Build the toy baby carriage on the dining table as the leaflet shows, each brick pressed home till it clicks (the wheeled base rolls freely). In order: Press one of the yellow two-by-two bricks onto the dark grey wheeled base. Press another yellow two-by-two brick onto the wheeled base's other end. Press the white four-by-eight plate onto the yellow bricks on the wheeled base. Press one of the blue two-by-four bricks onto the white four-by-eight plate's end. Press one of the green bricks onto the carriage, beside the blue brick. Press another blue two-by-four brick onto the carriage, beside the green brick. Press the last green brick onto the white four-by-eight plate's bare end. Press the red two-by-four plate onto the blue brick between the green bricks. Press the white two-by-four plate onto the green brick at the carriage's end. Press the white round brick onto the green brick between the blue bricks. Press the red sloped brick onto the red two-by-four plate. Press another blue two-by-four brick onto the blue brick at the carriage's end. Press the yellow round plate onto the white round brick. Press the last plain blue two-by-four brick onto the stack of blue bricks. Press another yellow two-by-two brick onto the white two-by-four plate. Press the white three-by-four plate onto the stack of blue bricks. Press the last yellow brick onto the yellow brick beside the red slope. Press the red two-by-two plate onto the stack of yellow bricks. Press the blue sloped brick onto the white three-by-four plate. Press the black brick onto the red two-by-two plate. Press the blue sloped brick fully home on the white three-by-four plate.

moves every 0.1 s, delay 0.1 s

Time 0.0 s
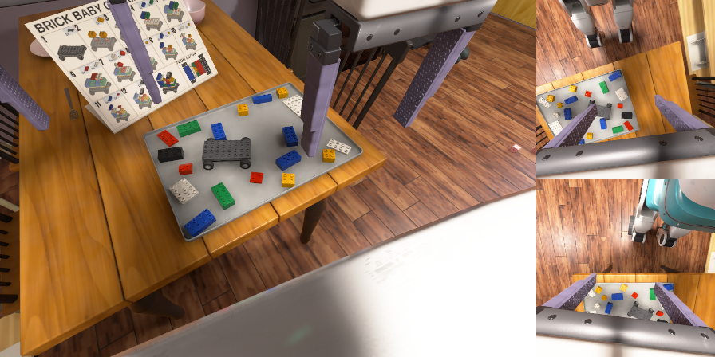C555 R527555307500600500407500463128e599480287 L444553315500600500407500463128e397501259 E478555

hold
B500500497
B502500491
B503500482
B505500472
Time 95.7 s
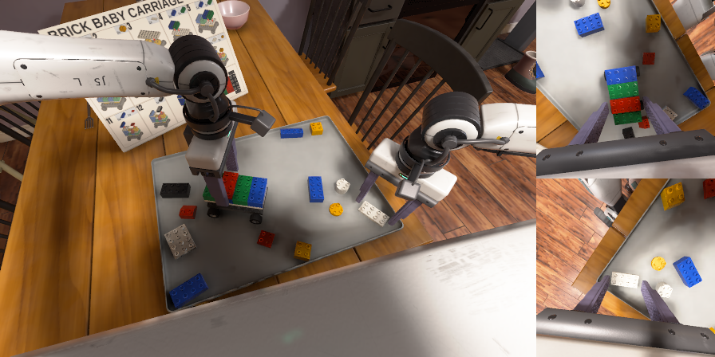C557 R560626311500600500427500568070e626541280 L477611319500600500485500401077e413524285 E486557

R500511499
hold
hold
R500500501500500500460
R501500501500500500460
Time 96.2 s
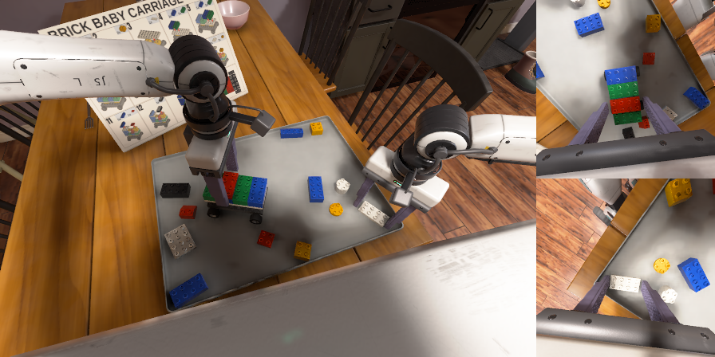C557 R560630311500600500427500568070e625543280 L477611319500600500485500401077e413524285 E486557

R500500500500500500460
R500500500500500500460
R500500500500500500490 L500499500
R500500500500500500490 L499492500500499500500
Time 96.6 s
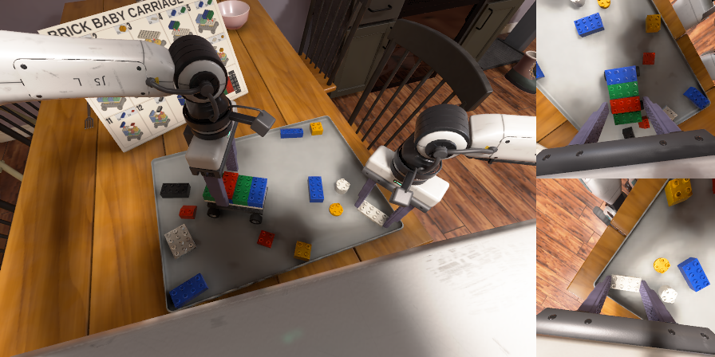C557 R560630311500600500427500568062e625543280 L477611319500600500485500401077e413524285 E486557

R500500500500500500490 L496485499500497500500
L489485496500491500500
L482489494500485500500
L478494493500482500500e482491490
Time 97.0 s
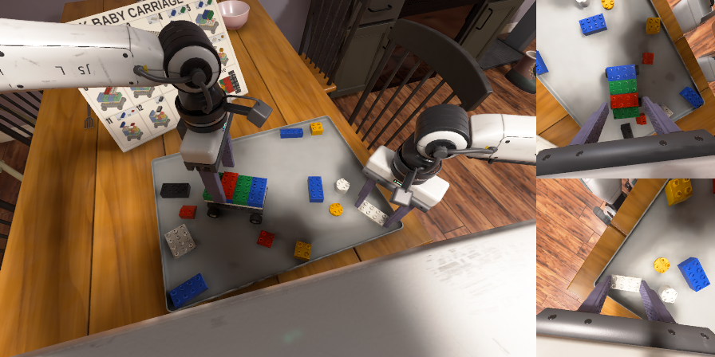C557 R560630311500600500427500568062e625543280 L475606318500600500491500400077e410521284 E486557

R500498500 L477499493500481500468e481493489
R500491500 L477501493500481500500
R497483500500501500500 L477502493500481500500
R485477501500505500500 L478501493499481500500
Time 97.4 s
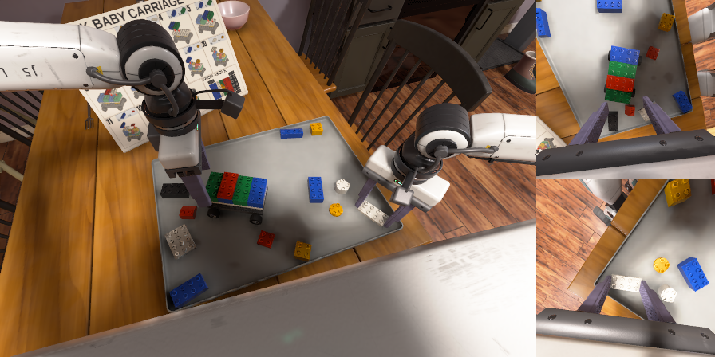C557 R560629311500600500427500568062e625542280 L465605315501600500519500402073e402519279 E486557

R470475503500509500500 L478501493499481500500
R457478504499513500500e473508537 L477502493500482501500
R450483505499515500500e464509543 L477502493500482501500
R447486505500516500500 L477501493500481500500
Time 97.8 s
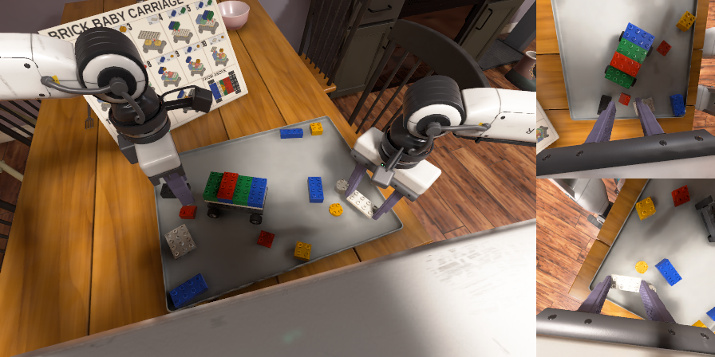C557 R548619312500600500436500577062e619544289 L455606312500600500546500411045e394518273 E486557

R446486505500517500500 L477501493500481500500
R446486505500517501500 L477502493499481500500
R446486506501516501500 L478502494499481500500e487497486
R446486505501516500500 L478501493500482500500
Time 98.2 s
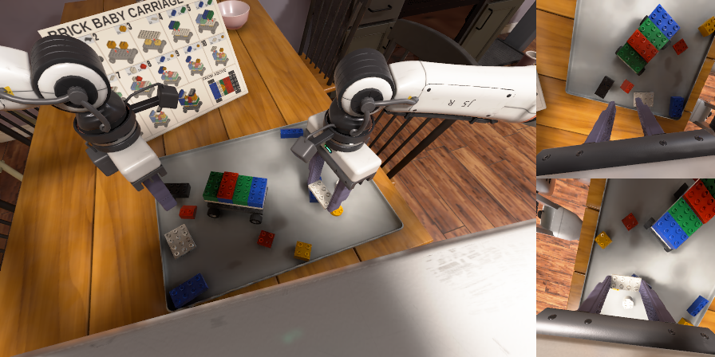C557 R525612315500600499457501590062e599547307 L445606309500600500570500428045e386518267 E486557

R446486505500517500500 L478501493500482500500
R446489505500517501500 L477502493500481500500
R445492506501517501500 L477502493500481501500
R445495505501516501500 L478501493500482501500
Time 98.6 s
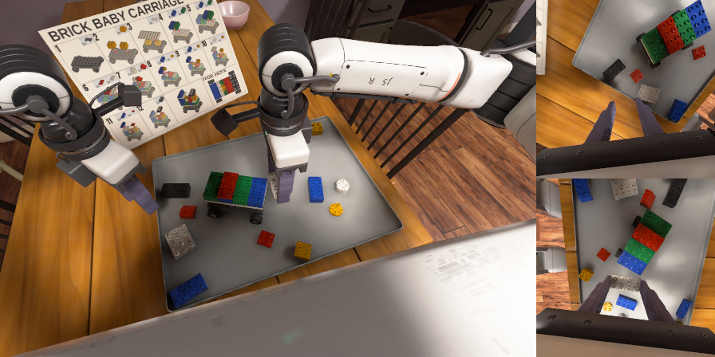C557 R498606317501600499484501599062e569548318 L434607305501600500589500454045e379518257 E486557

R445496505501516501500 L478501493500482500500
R447499506501516501500 L477501493500481500500
R453502505500515501500 L477501493499481500500
R468508503500510501500 L480501494499484500500
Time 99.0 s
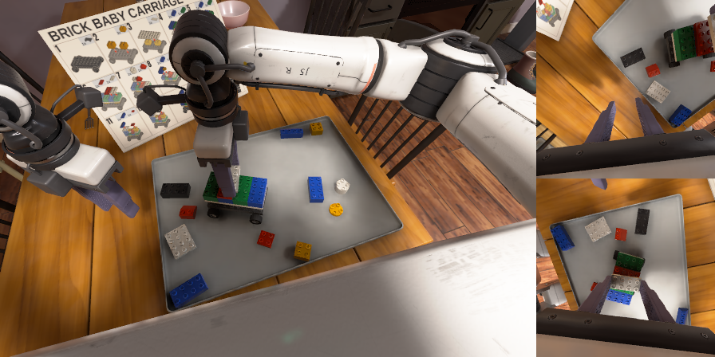C557 R477605319501600500505500600062e551547318 L426608303500600500597500477045e375519251 E486557

R484513503501505501500 L484501495500487500500
R495510502 L491501497500492501500
hold
hold
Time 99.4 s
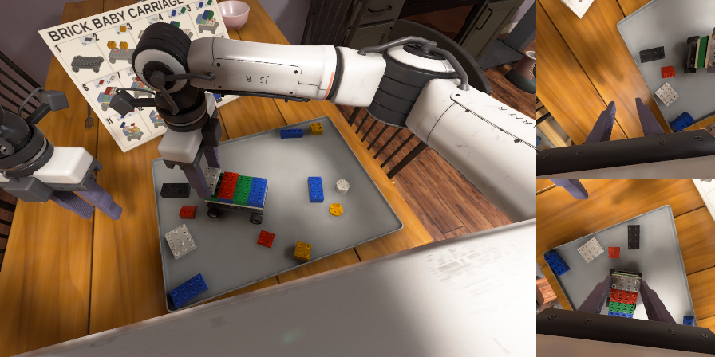C557 R468609320500600500516500599062e543548317 L419608301500600500600500497045e372520246 E486557

R500500500
hold
R501501500
R503503500
R504504500
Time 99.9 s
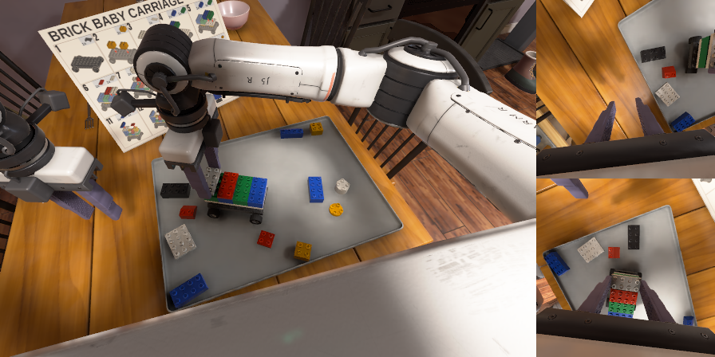C557 R468609320500600500515500599062e543548317 L419608301500600500600500497045e372520246 E486557

R503502500
R502501500
hold
hold
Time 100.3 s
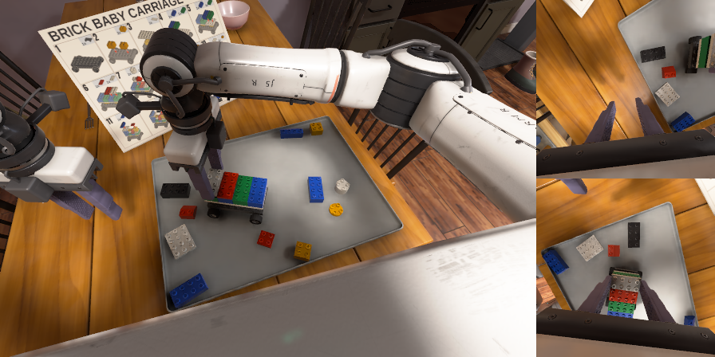C557 R470610320500600500515500599062e544549317 L419608301500600500600500497045e372520246 E486557

R500501500
R500503500
R500504500
R501506500
R501509499499500499500
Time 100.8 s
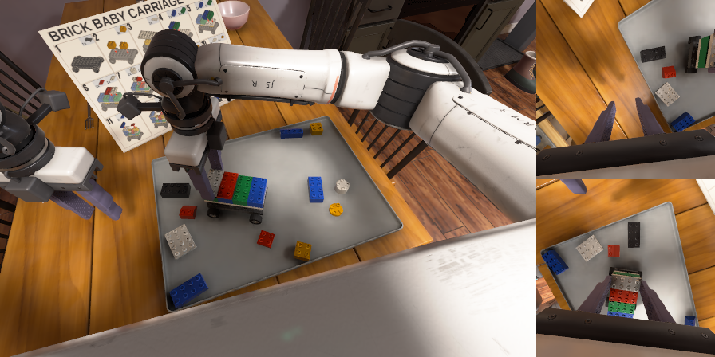C557 R469610320500600500515500599062e544549317 L419608301500600500600500497045e372520246 E486557

R502512499
R502514499
R502515499
R503516499
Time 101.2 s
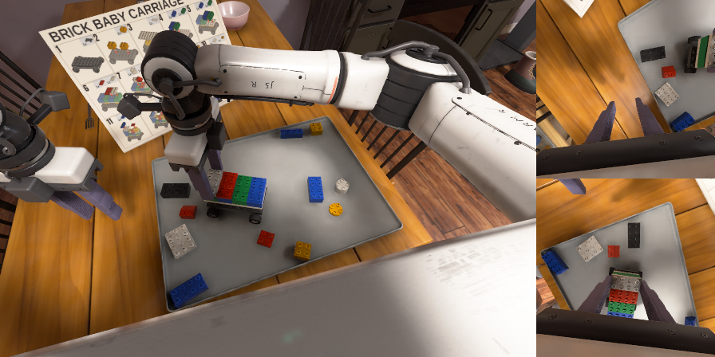C557 R469611320499600500515500599062e544550317 L419608301500600500600500497045e372520247 E486557

R502510499
R502505499500500499500
R502502499
hold
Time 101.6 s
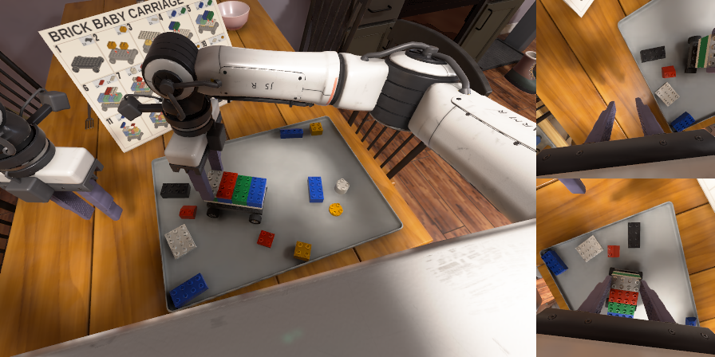C557 R469611320499600500515500599062e544550317 L419608301500600500600500497045e372520246 E486557

hold
R500502500
hold
hold
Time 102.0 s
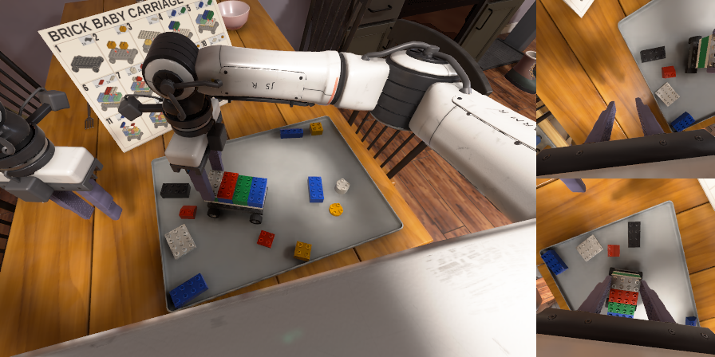C557 R469611320500600500515500599062e544550317 L419608301500600500600500497045e372520246 E486557

hold
R501502500500500500514 L500500500
hold
hold
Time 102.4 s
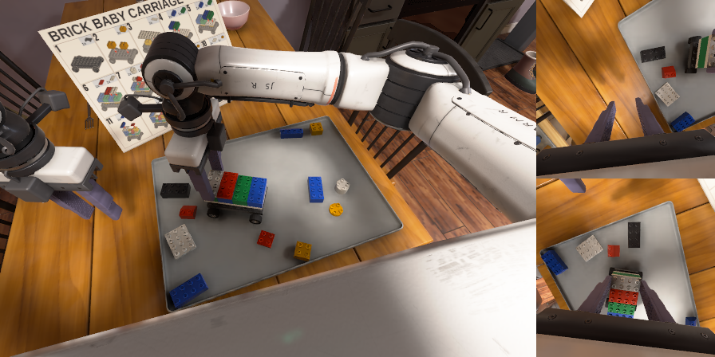C557 R469611320499600500515500599062e545550317 L419608301500600500600500497045e372520246 E486557

hold
hold
hold
R500496500
R501489500
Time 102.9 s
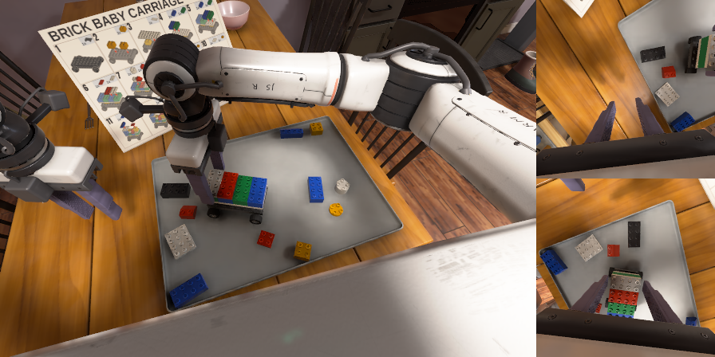C557 R470611320500600500515500599076e545550317 L419608301500600500600500497045e372520246 E486557

R510485501500503500500
R525486503500507500500
R539490505500510500500
R547496505500513500500
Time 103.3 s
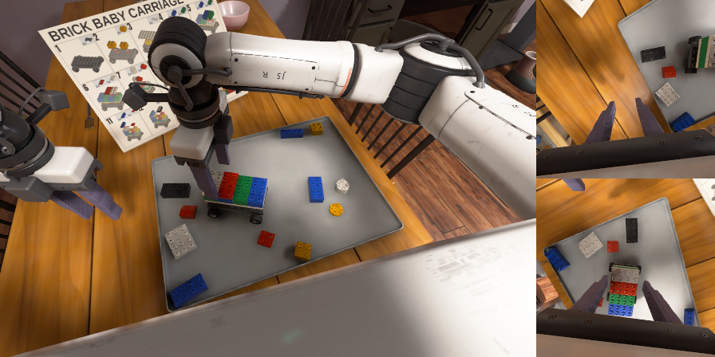C557 R475606321500600500520500598076e550548318 L419608301500600500600500497045e372520246 E486557

R550501505500514499468
R551504506500514499500
R550506506499513499500
R550509506499513499500
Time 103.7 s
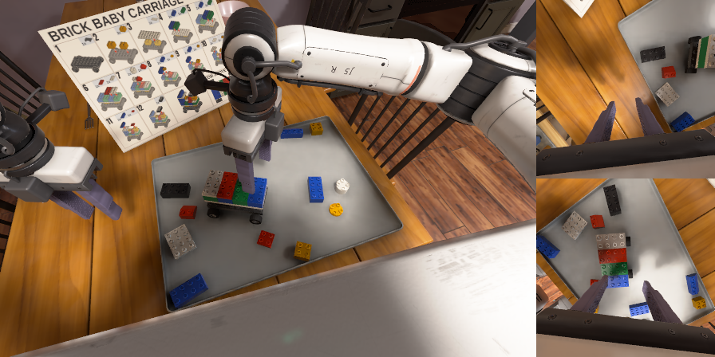C557 R496606323500600501540500592068e570549317 L419608301500600500600500497045e372520246 E486557

R549512506500513500500
R548516505500513500500
R547519505500513499500
R546520505500513499500
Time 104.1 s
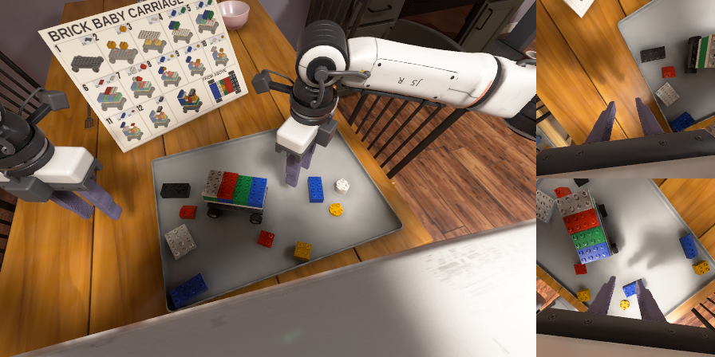C557 R517611325499600500557500582044e591550310 L419608301500600500600500497045e372520246 E486557

R545518505500513500500
R543517505500512500500
R535514504499509499500
R524510503499506499500
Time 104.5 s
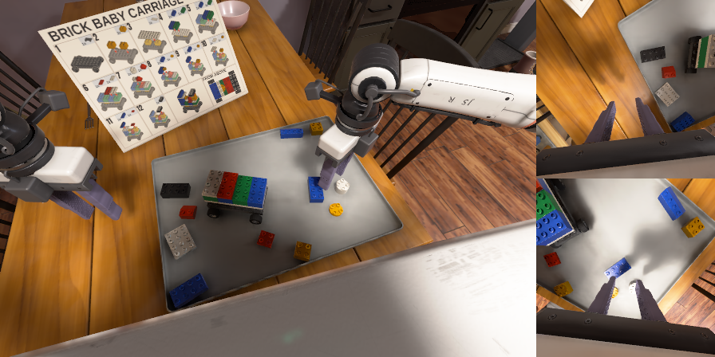C557 R537619327499600500572500570044e607550300 L419608301500600500600500497045e372520246 E486557

R513506502500504500500
R506502501
hold
hold
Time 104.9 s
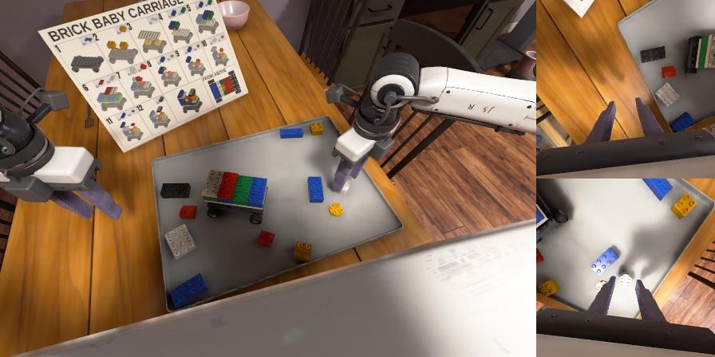C557 R544622328500600500576500565044e612550296 L419608301500600500600500497045e372520246 E486557

R499507500500499500500
R499514499500498500500
R500517499500498499500
R500515500
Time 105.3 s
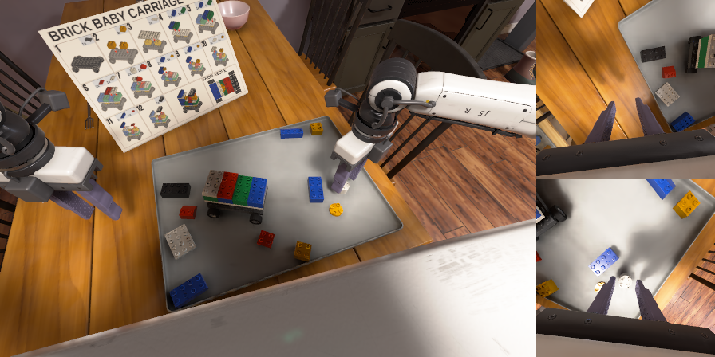C557 R544626328500600500575500566044e611551296 L419608301500600500600500497045e372520246 E486557

R500509500
hold
R500500500
R500500500500500500460
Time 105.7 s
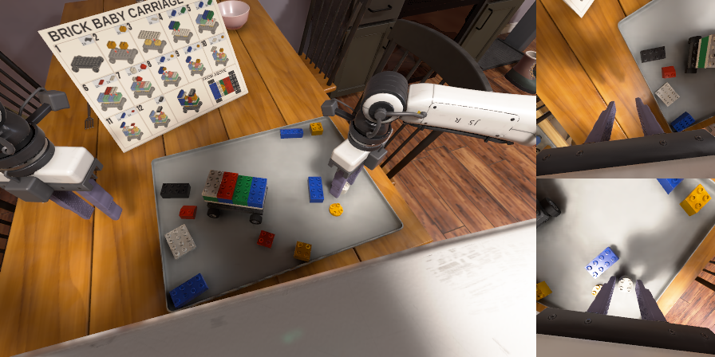C557 R544629328501600500575500567044e611552296 L419608301500600500600500497045e372520246 E486557

R500500500500500500460
R500500500500500500460
R500500500500500500462
hold
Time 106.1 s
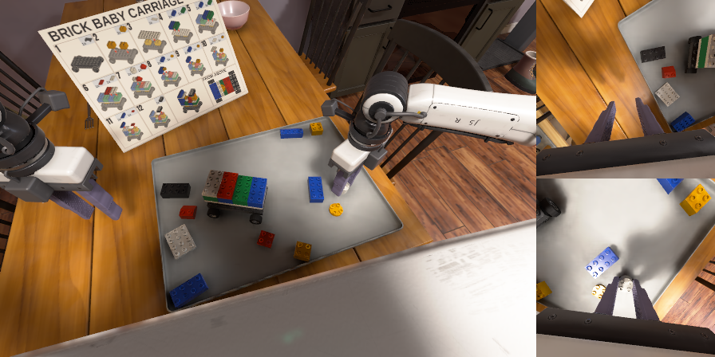C557 R544629328501600500575500567030e611552296 L419608301500600500600500497045e372520246 E486557

hold
R500498500 L501500500
R500492500 L507500499
R498485500 L516500498e505496509
R489477498500496501500 L526500496e508494514
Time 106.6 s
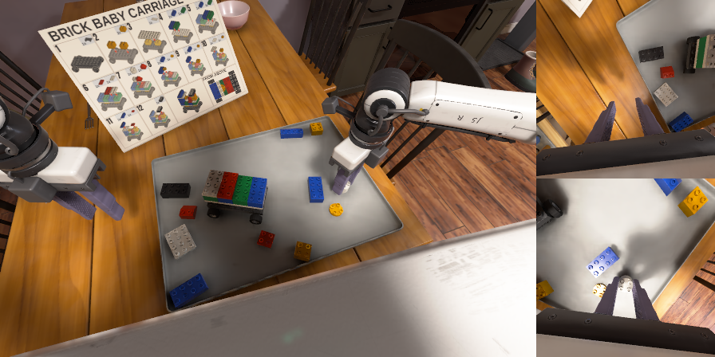C557 R544627328501600500575500567030e611552296 L421608300500600500600500497045e372520247 E486557

R479473496500492500500 L532500495e511494518
R466475494500489500500 L528500496
R457480492500486500500 L520500497
R453482491500484500500e463498526 L510500499
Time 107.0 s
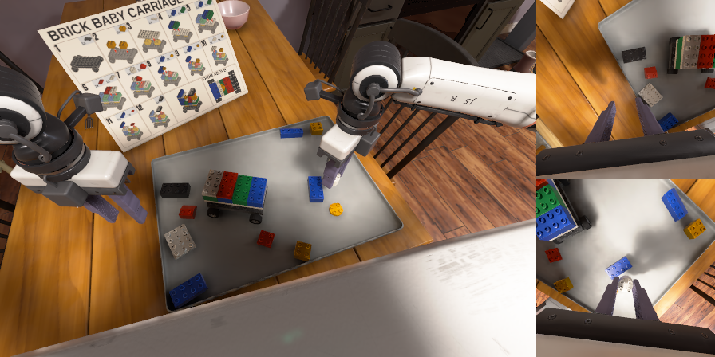C557 R533616326500600500565500576030e606550301 L433608299499600500600501497045e376517254 E486557

R453482491500484500500
R453482491499484500500 L501500500
R453483491499484500500
R452486491500483501500
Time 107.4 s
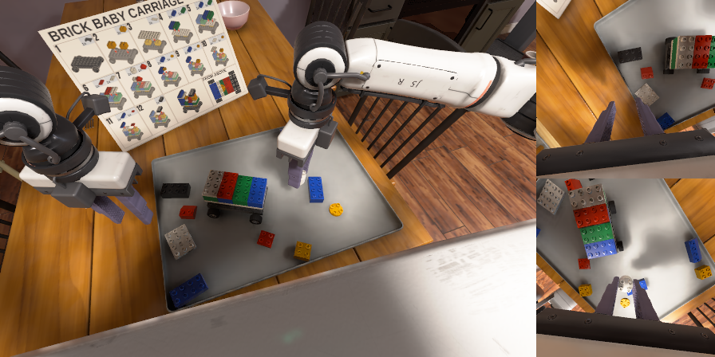C557 R512608322501600500545500589030e588550312 L435608298500600500600500497045e378517256 E486557

R452490491500483501500
R454494491500485500500
R459498492500487501500
R473506495501491501500
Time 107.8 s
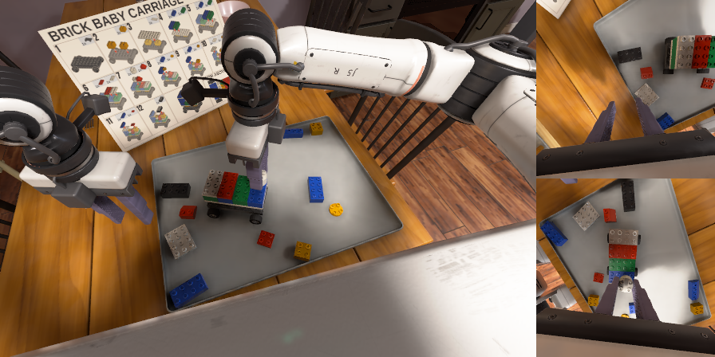C557 R490604318501600499520500598030e564548318 L435608298500600500600500497045e378517256 E486557

R487511498501495501500
R495508499 L500500500
R499503500
hold
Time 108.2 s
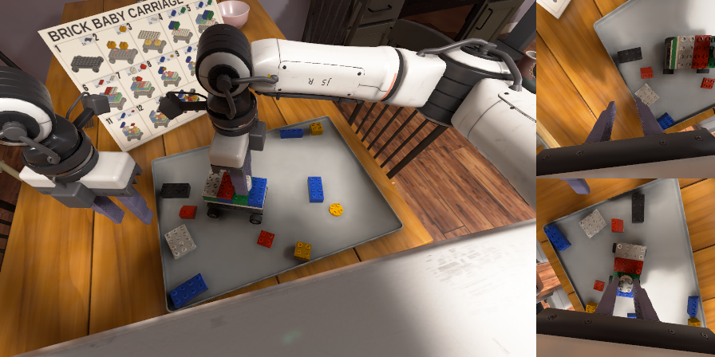C557 R486607317500600500515500599030e561549318 L435608298500600500600500497045e378517256 E486557

hold
R499502500500499500500
R498503500
R497503501500499500500
hold
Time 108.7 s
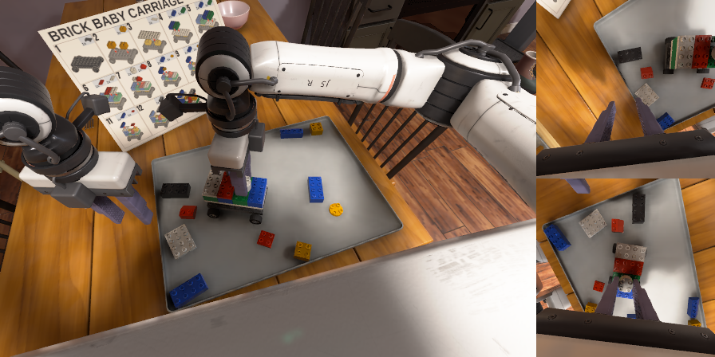C557 R486608317500600500515500599030e560550318 L435608298500600500600500497045e378517256 E486557

R499501500
hold
R499501500
R499502500
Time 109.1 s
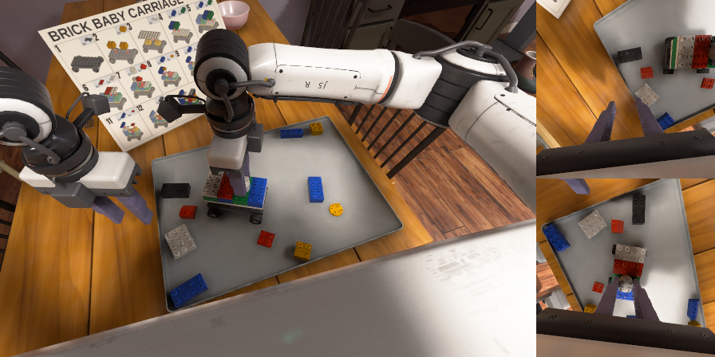C557 R485609317500600500514500599030e560550318 L435608298500600500600500497045e378517256 E486557

R500503500
R501504500
R501505499499500499500
R501507499
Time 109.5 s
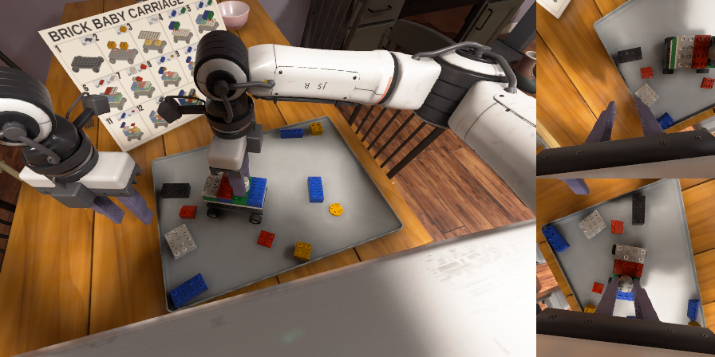C557 R485609318500600500514500599030e560550318 L435608298500600500600500497045e378517256 E486557

R501508499
R501509499
hold
hold
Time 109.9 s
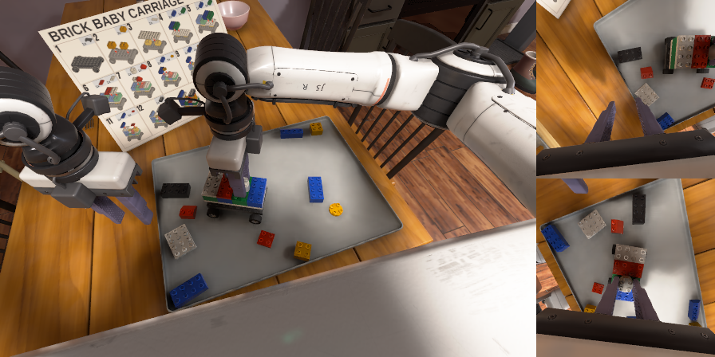C557 R485610318500600500514500599030e559550318 L435608299500600500600500497045e378517256 E486557

R501505499
R501502500500500500500
hold
hold
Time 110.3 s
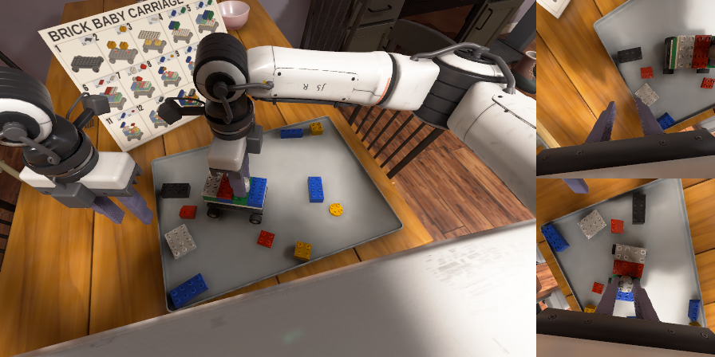C557 R485610317500600500514500599030e560550318 L435608298500600500600500497045e378517256 E486557

R500500500
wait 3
R500500500500500500514
hold
hold
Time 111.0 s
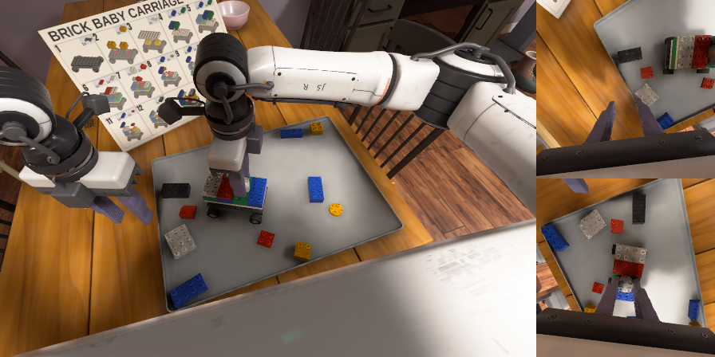C557 R485610317500600500514500599030e560550318 L435608298500600500600500497045e378517256 E486557

hold
R500500500500500500532
R500495500
R500488500
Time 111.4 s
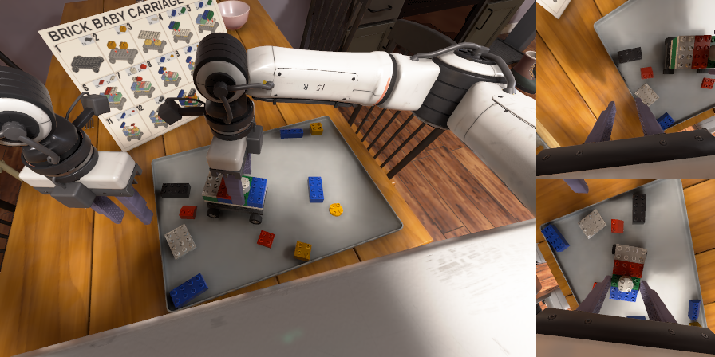C557 R485610317500600500514500599075e560550318 L435608298500600500600500497045e378517256 E486557

R504479501 L505499504
R510473502500499500500e509483503 L512498509
R525483505500497500500e525480502 L522496516
R539500508500496500500e540488498 L531496523
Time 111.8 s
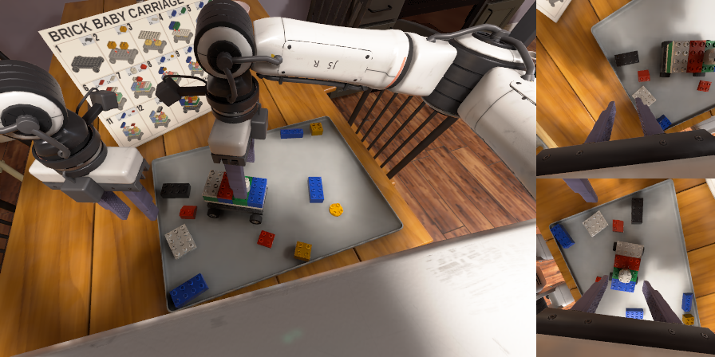C557 R488600318500600501513499599076e561546319 L438607301500600500600500497045e380517258 E486557

R546514510499496500500e548503492 L534502526
R546522510499496500500e545509488 L532510524
R543527509500496500500 L520522515501500499500
R541530508500496500500 L508532506
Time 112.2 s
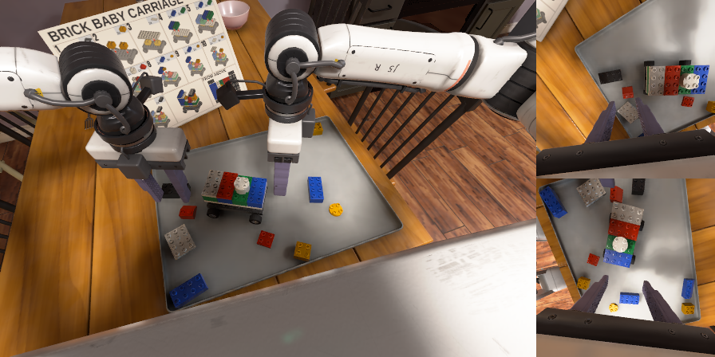C557 R508607322500600500507500600076e580545316 L452610311500600499600500497045e391518271 E486557

R539529508500497499500 L501531501
R536527508500497499500 L499523500
R528521506e521509486 L499513500
R519514504500499500500
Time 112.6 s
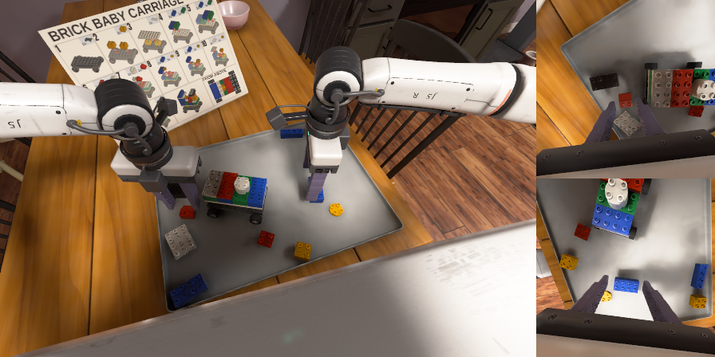C557 R524619325500600500502500600076e596548308 L453621312500600500600500497045e394524275 E486557

R509507502500499500500
hold
R501500500 L500500500
hold
R500500500
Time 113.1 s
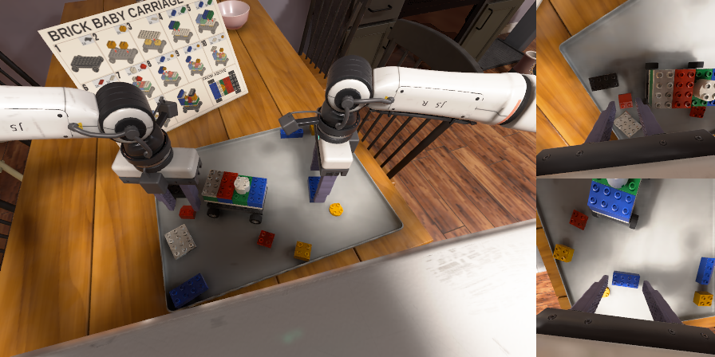C557 R528622326500600500501500600076e600550306 L453622312500600500600500497045e394525275 E486557

L500505500
L500512500500501500500
L499516500
L500516500
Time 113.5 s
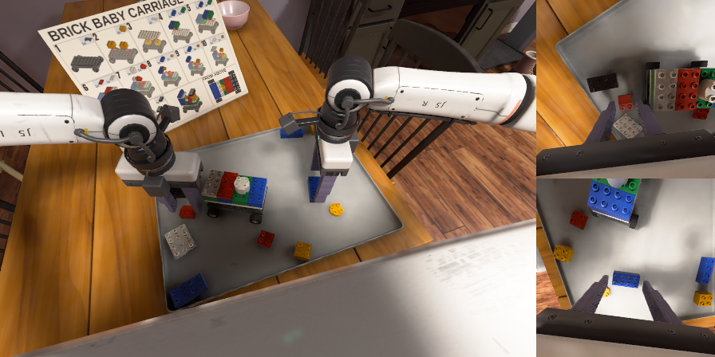C557 R528622326500600500501500600076e600550306 L453625312500600500600500496045e394526275 E486557

L500511500
hold
hold
L500500500500500500460
L500500500500500500460
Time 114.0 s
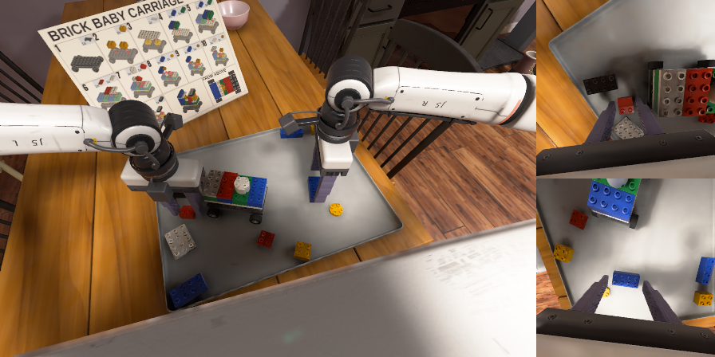C557 R528622326500600500501500600076e600550306 L452629312500600500600500496045e395529276 E486557

L500500500500500500460
L500500500500500500469
L500499500
L500494500
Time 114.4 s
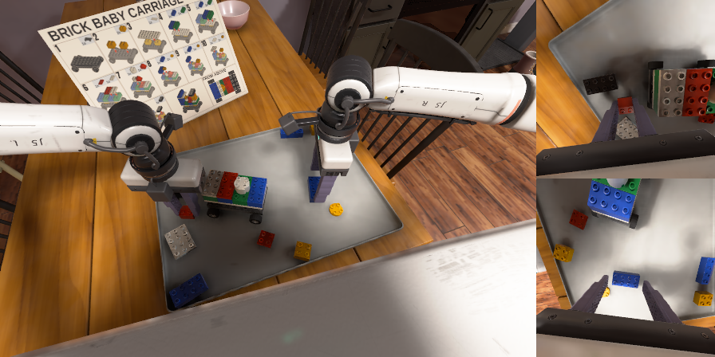C557 R528622326500600500501500600076e600550306 L452629312500600500600500496030e395529276 E486557

L500486500
L500476500e498484497
L501468500500498500500
L504463501499493500500
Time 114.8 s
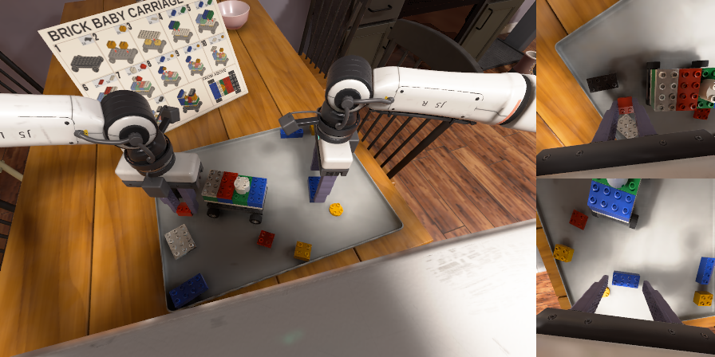C557 R528622326500600500501500600076e600550306 L452621312500600501600500496030e394523274 E486557

L507461502499488500500
L509467503500485500500
L509476502500484501500
L509486502499483500500
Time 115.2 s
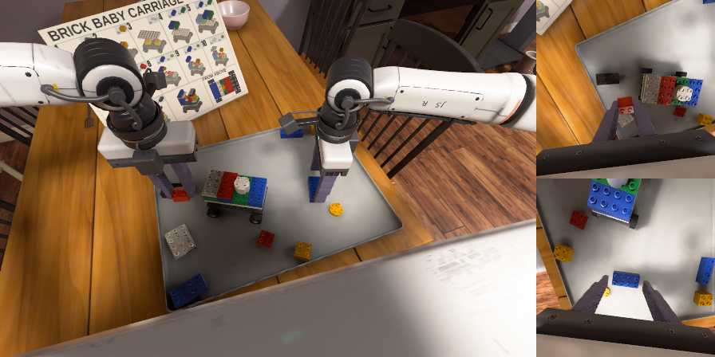C557 R528622326500600500501500600076e600550306 L455607313501600501599499512030e394517274 E486557

L510493504500482500500
L511497503500482500500
L510498503500482500500
L510498503500482500500
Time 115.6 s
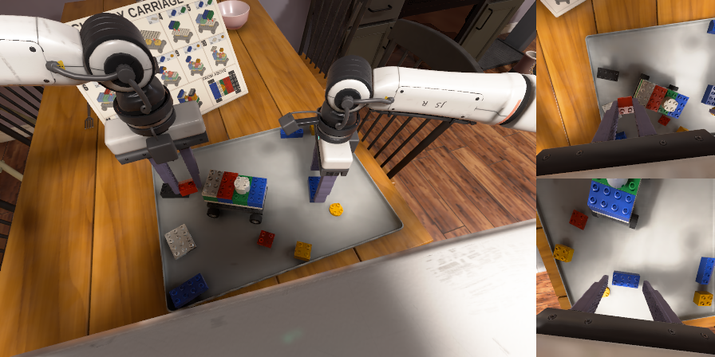C557 R528622326500600500501500600076e600550306 L459603314500600500593500538030e398515276 E486557

L510498503500483500500e510494505
L510498503500483500500
L510498504500482500500
L510499503500482500500
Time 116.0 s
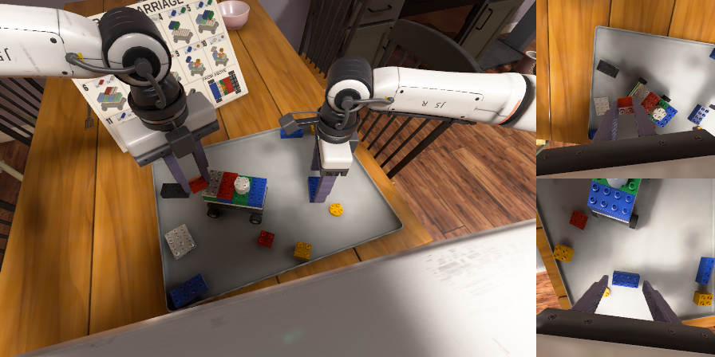C557 R528622326500600500501500600076e600550306 L464602315500600500579500561030e402513278 E486557

L510498503500482499500
L511498503501482499500
L511498503500482500500
L510499503500482500500
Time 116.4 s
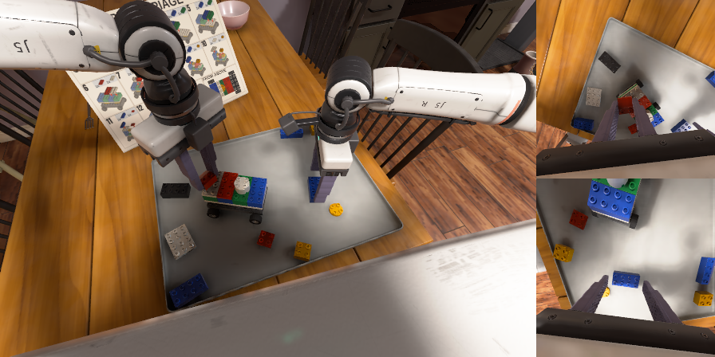C557 R528622326500600500501500600076e600550306 L468601317501600500559500580030e406512280 E486557

L510498503500482500500
L510498503500482500500
L510499503500482500500
L509502503500484500500
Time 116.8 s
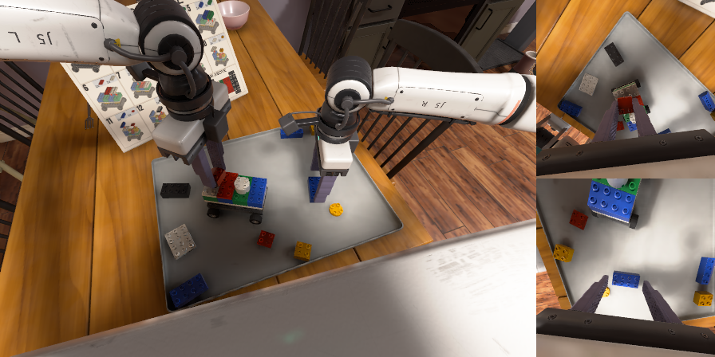C557 R528622326500600500501500600076e600550306 L473601318500600500535500594030e411511282 E486557

L508506502500487500500
L504511501500492500500
L501514501500497500500
L500510500
